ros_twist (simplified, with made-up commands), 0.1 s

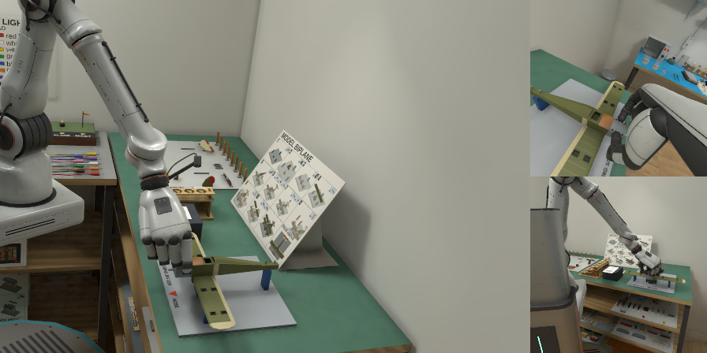R 184 -511 86, 22 -11 -97, -49 -87 -2, 15, tips 25 40 155, 25 89 157, 9 64 89, -14 61 80, -31 60 72. Base. Camera -599 -1291 793, 74 56 -38, 64 -75 16

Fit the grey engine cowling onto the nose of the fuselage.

twist: {linear: {x: 0.000, y: 0.000, z: 0.000}, angular: {x: 0.00, y: 0.00, z: 0.00}}
gripper: {position: 0.015}
thumb: {thumb_x: -0.009, thumb_y: -0.100, thumb_z: 0.032}
index: {index_x: -0.013, index_y: 0.078, index_z: 0.032}
middle: {middle_x: 0.000, middle_y: 0.000, middle_z: 0.000}
ring: {ring_x: 0.000, ring_y: 0.000, ring_z: 0.000}
little: {little_x: 0.000, little_y: 0.000, little_z: 0.000}
cmd_vel: {linear: {x: 0.000, y: 0.000}, angular: {z: 0.00}}
